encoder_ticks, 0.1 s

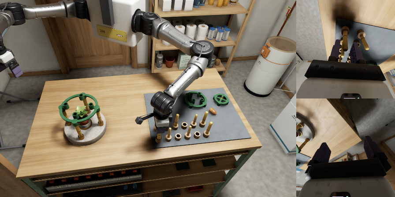R joints 100 36 -90 77 96 -97 42, 619 -234 281, 0 0 -100, 0 -100 0, 94. L joints 91 68 -102 87 91 -80 -40, 520 496 122, 0 0 -100, -86 -52 0, 30. Torso joints 359. Base. Camera 1030 642 882, -63 -26 -73, -40 92 2
3181,2452,1023,2925,3145,944,2525,94,3085,2825,890,3043,3082,1143,1596,30,359,0,0,2048

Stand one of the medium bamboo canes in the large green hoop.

3181,2452,1023,2924,3145,944,2525,94,3063,2820,889,3035,3076,1167,1594,30,359,0,0,2048
